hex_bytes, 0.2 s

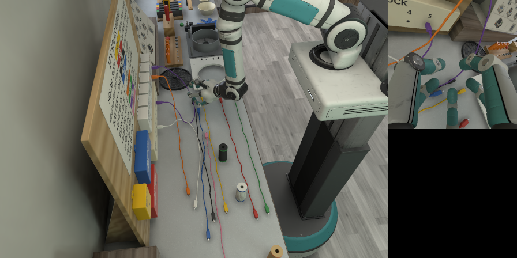R -40 886 979, -68 50 54, 71 27 65, 46, tips 0 -31 146, 30 -10 147, 19 25 147, -18 25 147, -30 -10 147. Base. Camera 1059, -4 76 65, 100 5 0

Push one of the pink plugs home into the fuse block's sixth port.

6F87737236828338E4B59800800800800800800800800800800800800800800800800800800
